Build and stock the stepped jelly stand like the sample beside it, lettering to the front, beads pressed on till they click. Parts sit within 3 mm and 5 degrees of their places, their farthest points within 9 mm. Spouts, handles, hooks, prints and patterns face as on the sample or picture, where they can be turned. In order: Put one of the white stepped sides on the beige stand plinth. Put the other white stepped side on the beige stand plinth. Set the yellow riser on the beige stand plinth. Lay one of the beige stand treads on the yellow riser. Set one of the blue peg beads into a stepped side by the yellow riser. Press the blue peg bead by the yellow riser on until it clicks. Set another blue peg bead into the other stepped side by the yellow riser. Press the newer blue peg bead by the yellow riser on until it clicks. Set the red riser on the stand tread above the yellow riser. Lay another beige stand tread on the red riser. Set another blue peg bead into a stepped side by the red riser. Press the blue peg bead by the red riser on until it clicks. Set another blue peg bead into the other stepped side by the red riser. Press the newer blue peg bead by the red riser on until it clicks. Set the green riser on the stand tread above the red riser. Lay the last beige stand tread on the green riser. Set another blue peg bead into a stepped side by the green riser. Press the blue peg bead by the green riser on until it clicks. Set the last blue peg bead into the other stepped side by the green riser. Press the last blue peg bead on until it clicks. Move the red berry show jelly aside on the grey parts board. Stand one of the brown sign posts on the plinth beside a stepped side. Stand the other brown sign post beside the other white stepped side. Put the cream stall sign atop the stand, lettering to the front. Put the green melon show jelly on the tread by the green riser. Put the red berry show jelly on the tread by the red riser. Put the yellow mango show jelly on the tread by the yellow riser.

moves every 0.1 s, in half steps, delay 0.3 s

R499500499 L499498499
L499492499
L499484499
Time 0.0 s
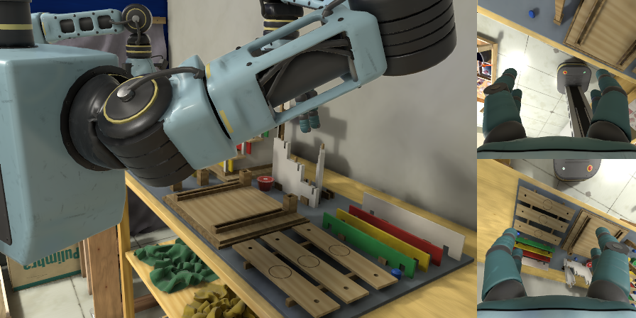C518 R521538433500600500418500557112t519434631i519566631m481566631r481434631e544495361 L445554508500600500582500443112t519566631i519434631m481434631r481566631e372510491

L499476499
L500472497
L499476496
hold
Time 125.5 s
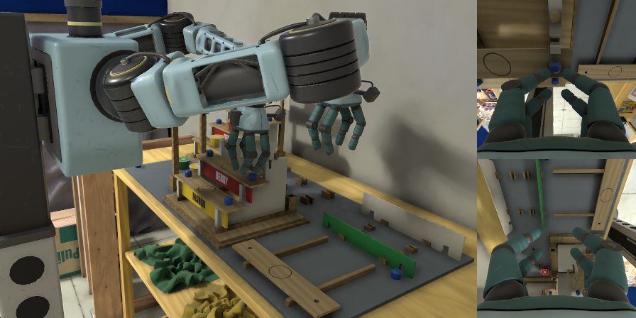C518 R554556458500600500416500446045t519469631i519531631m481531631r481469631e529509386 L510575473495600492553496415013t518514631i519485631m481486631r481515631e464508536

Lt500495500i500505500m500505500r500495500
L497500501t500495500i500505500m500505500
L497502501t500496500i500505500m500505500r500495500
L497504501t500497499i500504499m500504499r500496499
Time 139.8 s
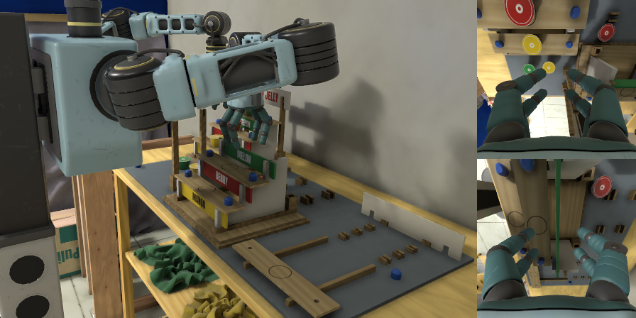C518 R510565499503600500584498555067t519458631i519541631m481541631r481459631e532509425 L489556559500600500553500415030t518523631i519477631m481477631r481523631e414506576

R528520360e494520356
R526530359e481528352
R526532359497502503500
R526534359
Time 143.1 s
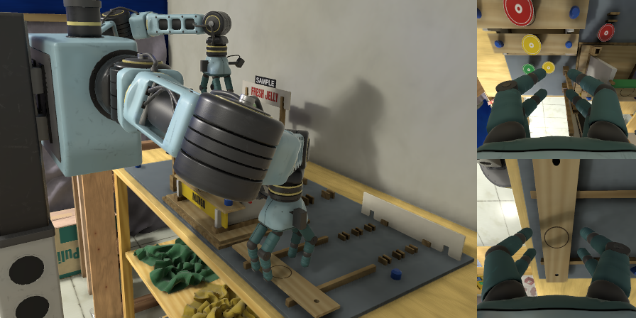C518 R526605422501600500584499554063t519460631i519539631m481541631r481460631e502528353 L489556559500600500553500415030t518523631i519477631m481477631r481523631e414506576

Rt500505500i500495500m500495500r500505500
Rt500505500i500495500m500495500r500505500
Rt500505500i500495500m500495500r500505500
Rt500499500i500500501m500495500r500505500
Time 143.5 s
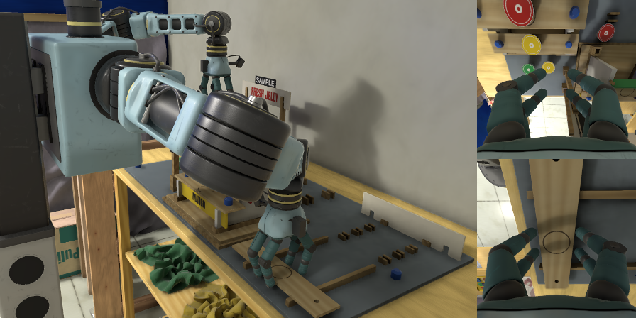C518 R526608422501600500584500554053t519466631i519534631m481537631r481465631e503528354 L489556559500600500553500415030t518523631i519477631m481477631r481523631e414506576

Rt500501500i500499500m500499500r500501500
Rt500506499i500490499m500491499r500508499
Rt500512498i500482497m500484497r500516497
Rt500515497i500478495m500478495r500522495
hold
Rm500480495
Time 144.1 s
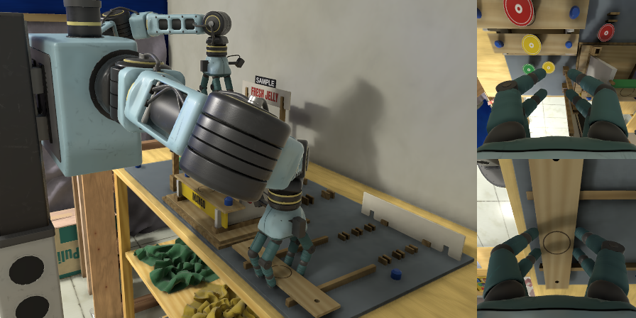C518 R526608422501600500584499554048t519469631i519533631m481533631r481469631e503528353 L489556559500600500553500415030t518523631i519477631m481477631r481523631e414506576

R498496499r500520495
R498484499
R500464500
R498432504e483504493
R498404510e488504493
R494382524e505502504
R492372538
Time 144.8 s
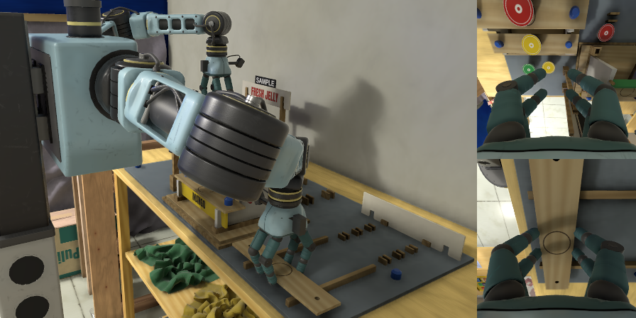C518 R526605422501600500584499554048t519469631i519533631m481533631r481468631e501528353 L489556559500600500553500415030t518523631i519477631m481477631r481523631e414506576

R489376561
R486388579
R483408601
R481428616
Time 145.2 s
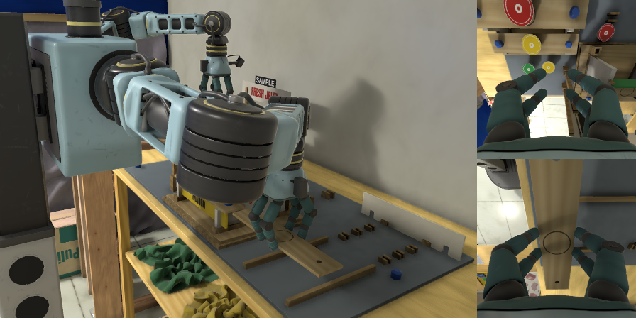C518 R526585427501600501584499554048t519469631i519533631m481533631r481468631e504527354 L489556559500600500553500415030t518523631i519477631m481477631r481523631e414506576

R477448629
R477462636e588448636
R475472639e572448642
R477474640
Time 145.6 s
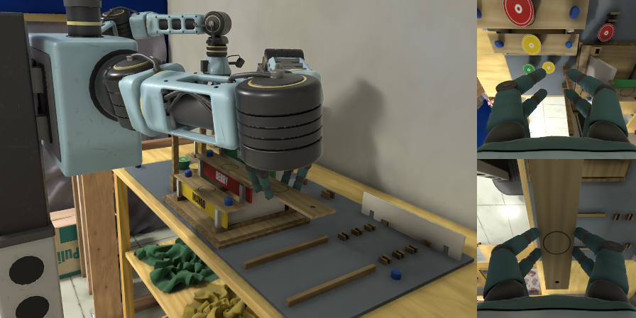C518 R523570444501600500584499554048t519469631i519533631m481533631r481468631e521520370 L489556559500600500553500415030t518523631i519477631m481477631r481523631e414506576

R476476642
R474476641
R474480641
R475484639
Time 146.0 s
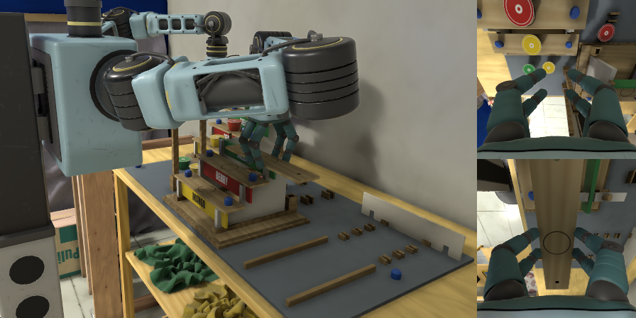C518 R520565467501600499584500554048t519469631i519533631m481533631r481468631e532512395 L489556559500600500553500415030t518523631i519477631m481477631r481523631e414506576

R479494630e489488632
R481506616e482492612
R484520582
R490528548
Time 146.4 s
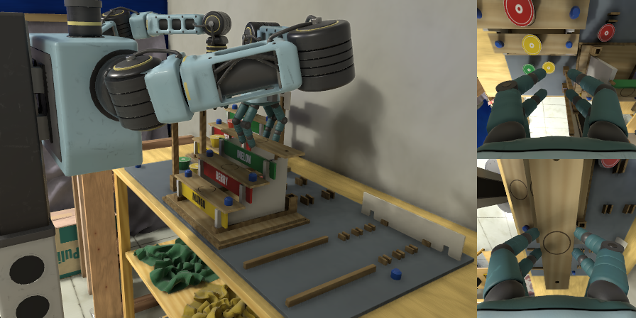C518 R516561491500600499584500554048t519469631i519533631m481533631r481469631e533508420 L489556559500600500553500415030t518523631i519477631m481477631r481523631e414506576

R496524520
hold
hold
hold
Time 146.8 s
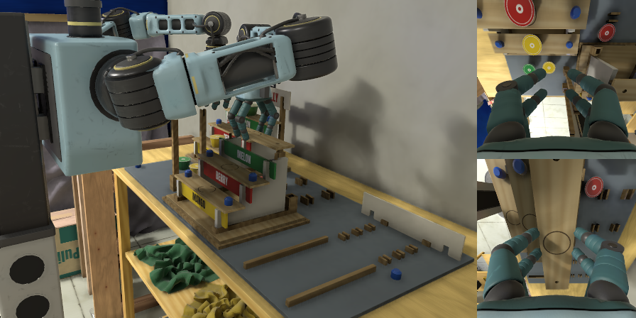C518 R514565505500600499584500554048t519469631i519533631m481533631r481468631e531509431 L489556559500600500553500415030t518523631i519477631m481477631r481523631e414506576

hold
hold
hold
hold
L499498497
